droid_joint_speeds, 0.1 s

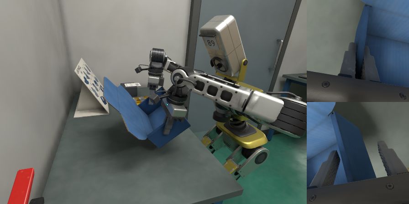R joints 114 21 -85 91 -72 98 -84, 431 -40 954, 11 4 -99, -39 -92 -9, 64. L joints 122 49 -100 103 110 -87 50, 447 191 929, 17 -12 -98, -7 -99 11, 8. Torso joints 219. Base. Camera 661 690 1269, -29 -87 -39, -95 30 3

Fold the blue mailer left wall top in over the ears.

[-0.08, 0.00, -0.05, 0.19, -0.20, -0.14, -0.12, 0.42, -0.02, 0.20, -0.04, 0.39, -0.37, 0.27, 0.19, 0.95, 0.000, 0.000, 0.000, 0.00]
